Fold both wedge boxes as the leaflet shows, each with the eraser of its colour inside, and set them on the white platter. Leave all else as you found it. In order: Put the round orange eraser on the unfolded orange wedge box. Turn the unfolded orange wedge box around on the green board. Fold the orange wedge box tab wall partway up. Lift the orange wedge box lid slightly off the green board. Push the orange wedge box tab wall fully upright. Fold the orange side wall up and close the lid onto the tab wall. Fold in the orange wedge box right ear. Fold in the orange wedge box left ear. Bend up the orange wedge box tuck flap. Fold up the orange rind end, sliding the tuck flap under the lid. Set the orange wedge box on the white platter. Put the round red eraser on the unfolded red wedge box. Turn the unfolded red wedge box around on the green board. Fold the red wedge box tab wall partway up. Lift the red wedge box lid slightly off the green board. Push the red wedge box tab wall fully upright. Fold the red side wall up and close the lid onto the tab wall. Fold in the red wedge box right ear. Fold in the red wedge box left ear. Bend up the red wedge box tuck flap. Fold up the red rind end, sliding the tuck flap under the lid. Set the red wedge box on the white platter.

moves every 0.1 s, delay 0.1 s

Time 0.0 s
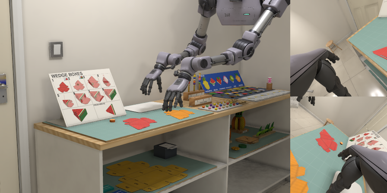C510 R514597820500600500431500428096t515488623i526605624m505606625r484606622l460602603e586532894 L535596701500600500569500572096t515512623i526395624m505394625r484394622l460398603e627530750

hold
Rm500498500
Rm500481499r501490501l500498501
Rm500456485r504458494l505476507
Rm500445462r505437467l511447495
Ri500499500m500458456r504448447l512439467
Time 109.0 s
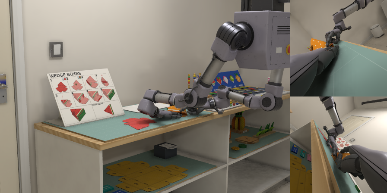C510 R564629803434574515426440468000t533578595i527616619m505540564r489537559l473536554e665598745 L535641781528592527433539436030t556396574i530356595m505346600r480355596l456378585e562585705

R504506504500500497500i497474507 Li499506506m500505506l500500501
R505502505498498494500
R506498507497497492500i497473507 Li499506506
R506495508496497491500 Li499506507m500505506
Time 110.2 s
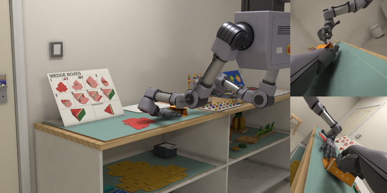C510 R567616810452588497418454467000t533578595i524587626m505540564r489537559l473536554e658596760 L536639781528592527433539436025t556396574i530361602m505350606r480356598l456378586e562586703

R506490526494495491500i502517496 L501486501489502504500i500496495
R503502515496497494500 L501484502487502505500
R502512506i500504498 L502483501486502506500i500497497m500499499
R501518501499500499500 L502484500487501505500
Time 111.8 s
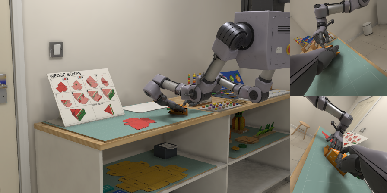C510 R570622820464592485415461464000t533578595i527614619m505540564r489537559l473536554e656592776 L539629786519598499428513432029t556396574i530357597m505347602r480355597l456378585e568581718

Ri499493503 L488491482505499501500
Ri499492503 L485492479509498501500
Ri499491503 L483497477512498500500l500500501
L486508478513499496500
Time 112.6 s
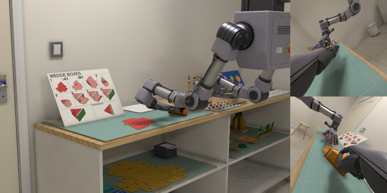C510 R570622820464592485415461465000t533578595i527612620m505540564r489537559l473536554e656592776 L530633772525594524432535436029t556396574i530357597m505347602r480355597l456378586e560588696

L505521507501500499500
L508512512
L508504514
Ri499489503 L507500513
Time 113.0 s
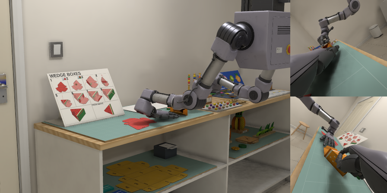C510 R570622820464592485415461465000t533578595i527612621m505540564r489537559l473536554e656592776 L531640774527593526433538436029t556396574i530357597m505347602r480355597l456378586e560586699

L507499511
Ri499490503 L505498508
Ri499489503 L504496506
L503494505r500499499
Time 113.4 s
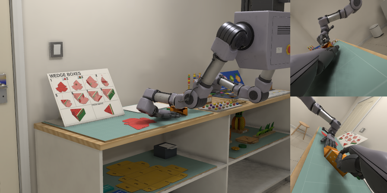C510 R570622820464592485415461465000t533578595i527611621m505540564r489537559l473536554e656592776 L534640779527593526433537436029t556396574i530357597m505348603r480356598l456378586e561586703

L504492506m500498498r500499498
Ri499489504 L505491508r500499498
Ri499489504 L506491510m500496495
L506490511m500494493r500496496
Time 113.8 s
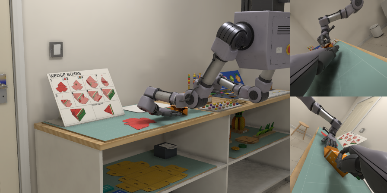C510 R570621820463592485415460465000t533578595i526609621m505540564r489537559l473536554e657592776 L535638781527593525433537436027t556396574i530357597m505352608r480359601l456378586e563586704

Ri499491503 L505490510502500501500m500492491r499494493
L503490509504499503500m500490489r499493493
L502491507507498505500m500489488r499494493
Ri499494502 L499488508511496509500i500498498m500489487r499493492
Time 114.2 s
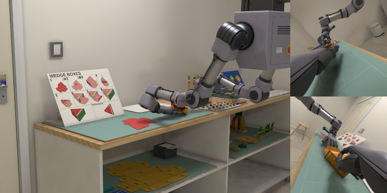C510 R570621821462591484416459465000t533578595i526607622m505540564r489537559l473536554e657592777 L536636783524593526432536436025t556396574i530358598m505354609r480360602l456378586e564586705

Ri499495502 L497486508514494511500i500498498m500487485r499494493
L496485507515494512500i500498498m500487484r499492491
Ri499492503 L495490502514494512500i500500499m500492489r500498498
L496494501512495510500i500501501r500502502
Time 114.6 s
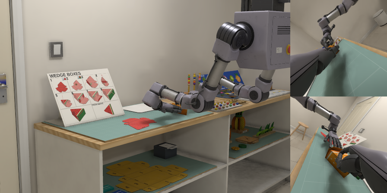C510 R569622821463592485415460465000t533578595i527612621m505540564r489537559l473536554e657592776 L533630787506589545431536437032t556396574i530356596m505342596r479352593l456378586e572591698

L498494501509497507500r500504504
L499492502505498504500m500499498
L501493503502499502500m500503503
L504498505m500503504
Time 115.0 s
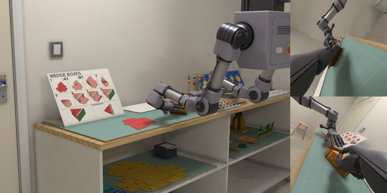C510 R569622820464592485415461465000t533578595i527612621m505540564r489537559l473536554e656592776 L531627788495584554430536438031t556396574i530357597m505343598r480356597l456378586e574593695

L505503506m500502502
Ri499490503 L504507504498501497500m500501500
L503510502496503493500
Ri499489503 L502511500494505490500m500501500
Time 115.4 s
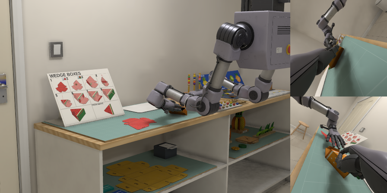C510 R570622820464592485415461465000t533578595i527612621m505540564r489537559l473536554e656592776 L533628790497584554430537438028t556396574i530357597m505349605r480356597l456378586e575592697

Ri499488504 L501510499494506488500m500497495
L501511498493506486500
Ri499488504 L501511498493506486500
L501511498493507487500
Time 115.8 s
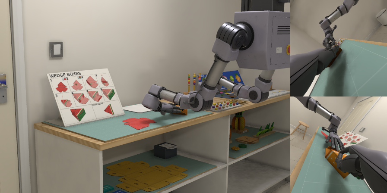C510 R569622820464592485415461465000t533578595i527612621m505540564r489537559l473536554e656592776 L534633790518588545433544440028t556396574i530357597m505350607r480355597l456378586e564587704

Ri499487504 L500506497493506490500
L498497495493504495500m500501500
L497489494493503500500m500497496
L496483492492502503500
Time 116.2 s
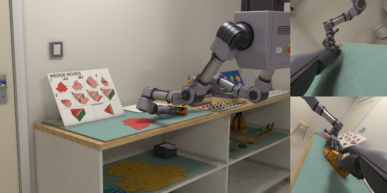C510 R569622820464592485415461465000t533578595i527611621m505540564r489537559l473536554e656592776 L534635789531588536434547441027t556396574i530357597m505350607r480356597l456378586e558582708

R502504499 L496482489492501504500
R502500499i499487504 L496489482494500503500
R503497498 L496497475497498501500
R502495498i499488503 L496504472
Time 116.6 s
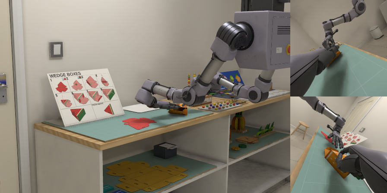C510 R569621820464592485415461465000t533578595i526610622m505540564r489537559l473536554e656592776 L532628784528593526431538438028t556396574i530357597m505350606r480355597l456378586e559584706

R499494499 L496509473500498499500
R493493499i499493501 L494515478
R488493499501500498500i500497500 L495519485
R485493498i501507498 L498521495
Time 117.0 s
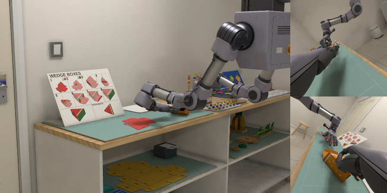C510 R569619820465593485414462465000t533578595i525598624m505540564r489537559l473536554e655592776 L530632773527593526433538436028t556396574i530357597m505350606r480355597l456378586e559587696

R487494498i501512497 L501517501
L502509503
R498499500i501506499
hold
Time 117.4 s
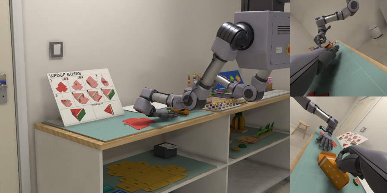C510 R564616819466593486414464464000t533578595i526608622m505540564r489537559l473536554e649590775 L530638772528593526433538436028t556396574i530357597m505350606r480355597l456378586e559587696

hold
hold
R509501497 L499494499
R519501495 L499488498
R524501493500501501500 L500483499500500501500
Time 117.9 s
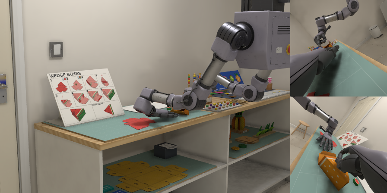C510 R565616819466593486414464464000t533578595i526610622m505540564r489537559l473536554e650591775 L530637772527593526433538436028t556396574i530357597m505350606r480355597l456378586e559587696

R521501493 L504483503499501501500
R514501496 L508483512498501502500
L513486519497501503500
L513489520497501504500
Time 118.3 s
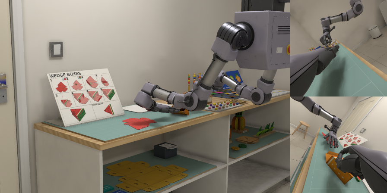C510 R574617816465593486414463465000t533578595i526610622m505540564r489537559l473536554e659594772 L532630774525594524432535436028t556396574i530357597m505350606r480355597l456378586e562588699

L510492515498501503500
L506496507
hold
hold
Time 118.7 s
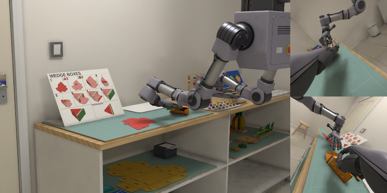C510 R574617817466593486414463465000t533578595i526610622m505540564r489537559l473536554e659594772 L535627779522595521430531436028t556396574i530357597m505350606r480355597l456378586e565587703

hold
R500505500500501500500 L499500500499500500500
R500510501499502500500 L498500501499501499500
R500511500 L502505506501501498500
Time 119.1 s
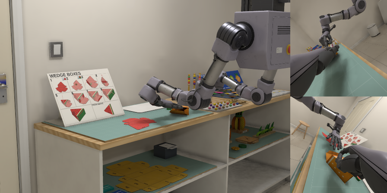C510 R573618817465593486414463466000t533578595i526610622m505540564r489537559l473536554e659594772 L535627779522595521430530436028t556396574i530357597m505350606r480355597l456378586e565587703

R500510501 L506511511502500498500
R500509500 L511515515503500497500
R501508500i500501499 L511517516503500497500
R500507500 L509518514503500497500
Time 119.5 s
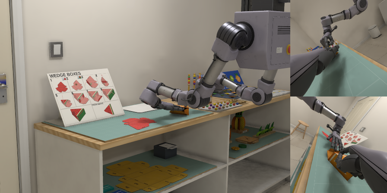C510 R573622817465593486414462467000t533578595i527613621m505540564r489537559l473536554e660594772 L538632784526594523431535437028t556396574i530357597m505350606r480355597l456378586e565586706

R500505499 L507517511502500497500
Ri499495502 L506515509502500498500m500501500
L505511509502499499500m500497497
Ri499494502 L506508510
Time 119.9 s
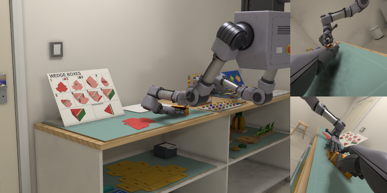C510 R573622817464592486414461467000t533578595i527615619m505540564r489537559l473536554e660594772 L541638789530592526432540438027t556396574i530357597m505351608r480355597l456378586e564583710

R500503499501500499500i499493503 L506504510m500495494
R499503497502501500500 L504501506m500496494l500500499
R498504494504502502500i499493503 Lm500497496
R497505491505503503500i499492503 L500501498500500500500
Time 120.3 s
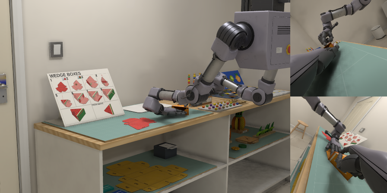C510 R573622817462592487414460467000t533578595i527613620m505540564r489537559l473536554e660594771 L543640793530591527433540438029t556396574i530357597m505348604r480355597l456379586e564582713

R496506490505503504500i499491503 L499501498500500499500m500498497l500500501
R496507490505503504500 L499501498501500499500i500500499m500498497
R497508491505503504500 L499501498r500501502l500500501
R498509492505503503500 L500502498500500499500m500496495r500501502l500499499
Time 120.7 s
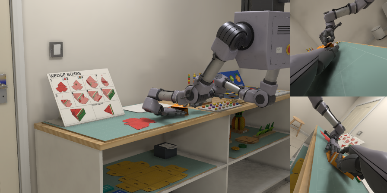C510 R571622813454589494417455468000t533578595i527613620m505540564r489537559l473536554e662596765 L543640792531591528433542439028t556396574i530357597m505349605r480355596l456379586e564582713

R498508493504503502500i499491504 L499502498500500499500i500500501r500501502l500501501
R499507496503502500500 L497501495i500501501m500500499r500502503l501502502
Ri499489504 L494499492499500502500i500500501m500500499r500502502l500501501
Ri499487505 L493498490498500502500i500499499l499497496
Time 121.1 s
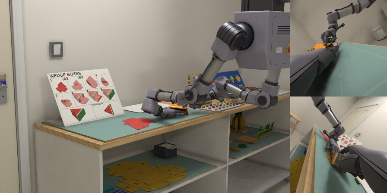C510 R570624811449586499418452469000t533578595i527616619m505540564r489537559l473536554e664597760 L542640790532590529434543439028t556396574i530358598m505348605r480355597l457381590e563582712

R501504500501500498500i499486505 L492497490498500502500i500499499m500500499r500499498l499496495
Ri498485505 L492498490498501502500m500500499r500498497
Ri498484505 L493500491498501502500m500500499
Ri498484506 L495502493m500495494
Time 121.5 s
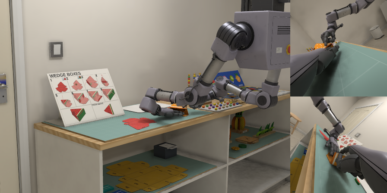C510 R570624811449586499418452468000t533578595i527614620m505540564r489537559l473536554e663597759 L538639786529592526432539438027t556396574i530357597m505351607r480358601l456380588e562583709

Ri498484506 L497506494498500501500m500495493
Ri498483506 L499508495m500495493
R502506500i498482505 L500509497m500497495r500498497
R501509497503502500500i498482505 L500508498m500502501r500498498
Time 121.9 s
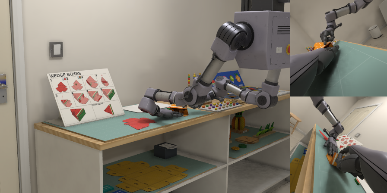C510 R569623811449586499419451468000t533578595i527613621m505540564r489537559l473536554e663597759 L537641785528592525431538438030t556396574i530356596m505346602r480356599l456379587e561583708

R499512493505504503500i498482505 Lm500499497r500499498l500498497
R499515490506505504500 Li500502502m500503501r500499498
R499516491506505504500i498481505 L501504498m500500497
R499516493506505504500i498480506 Lm500502499l500499497
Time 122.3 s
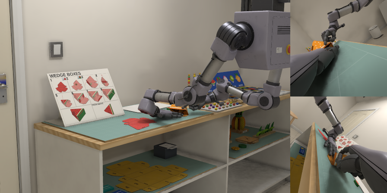C510 R568626808441581507422446470000t533578595i527614620m505540564r489537559l473536554e665598752 L537642784529592526431539438031t556396574i530355595m505345599r480354597l456379586e561583708

R500515495506505504500i498478506 Li500503503m500499496r500500499l500499497
R501516495506506504500 Li500503504m500501500r500500499l500499497
R502517496506506504500i498477506 Lm500501502r500501499l500499496
R503515498504504502500i498476507 Lm500501504r500500498
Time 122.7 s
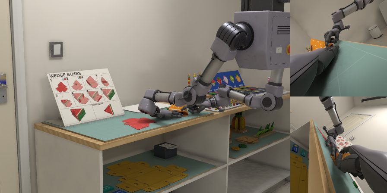C510 R566629806435575516425441471000t533578595i527615619m505540564r489537559l473536554e667598748 L536642784529592526431538438031t556396574i531355595m505346597r480354596l456378586e561583708

Li499504505m500501504r500500497
Ll500500499
Ri497475507 Li499505506m500503505r500502501l500501502
R505506504500501497500i497474507 Li499506506m500502503r500501501l500501503
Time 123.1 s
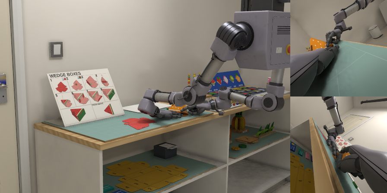C510 R566630805433572519426440471000t533578595i527615619m505540564r489537559l473536554e668598745 L536642784529592525432538438032t556396574i531355595m505344598r480354593l456378583e561583708

R505502506498498494500 Lm500504505r500501502l500501503
R507497509496496491500i497473507 Lm500504505r500501502l500501502
R507494510495496490500 Li499506506r500502504l500499500
R506491508495496490500i497473507 Li499506506m500504505r500501502l500500501
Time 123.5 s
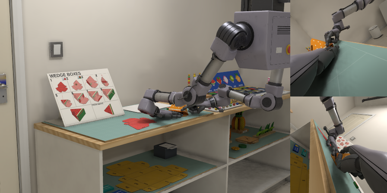C510 R567627807438578512423444470000t533578595i527613620m505540564r489537559l473536554e666598749 L536642784529592526432539438031t556396574i530356596m505345600r480355595l456378585e561583708

R503482503496497491500i497472507 Li499506507m500505505r500501502l500500501
R501474499496498492500 L502503500i499504506m500505505r500501502l500501501
R502479502496497493500i498478503 L502499499499499501500i499505506r500501503
R504486511495497493500 L502494499m500504505r500502503l500502501
